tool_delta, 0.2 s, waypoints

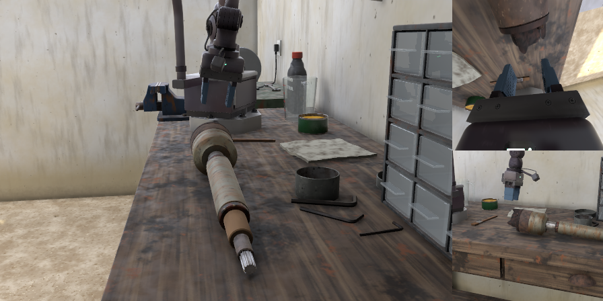R -26 143 1039, -18 98 6, -98 -18 -10, 47. Camera 1169, -1 25 97, 100 2 0

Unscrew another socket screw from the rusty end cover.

R506515504519501500485
